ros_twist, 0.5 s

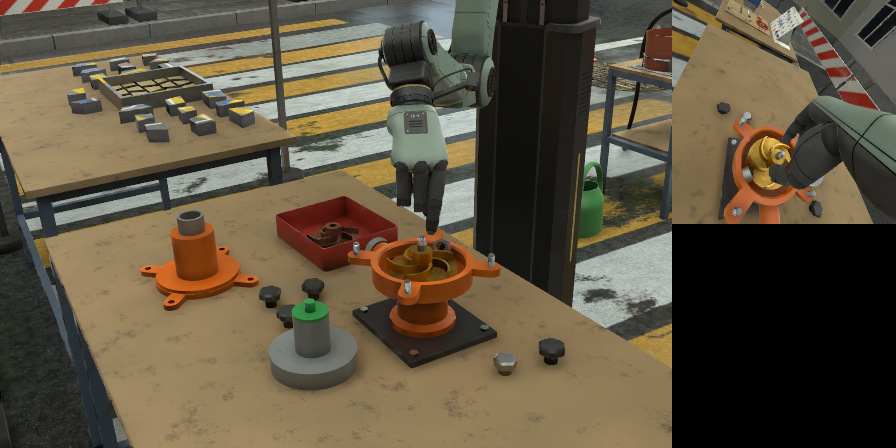R 608 228 970, -2 1 -100, 77 63 -1, 24, tips 19 28 149, 20 88 150, 8 53 89, -13 48 80. Base. Camera 1483 853 1440, -66 -62 -41, -67 74 -5

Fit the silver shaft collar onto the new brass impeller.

twist: {linear: {x: -0.028, y: -0.002, z: -0.002}, angular: {x: 0.00, y: 0.01, z: 0.49}}
gripper: {position: 0.017}
thumb: {thumb_x: 0.000, thumb_y: 0.004, thumb_z: -0.002}
index: {index_x: 0.001, index_y: -0.012, index_z: -0.001}
middle: {middle_x: 0.000, middle_y: 0.000, middle_z: -0.002}
ring: {ring_x: 0.000, ring_y: 0.000, ring_z: -0.001}
cmd_vel: {linear: {x: 0.000, y: 0.000}, angular: {z: 0.000}}
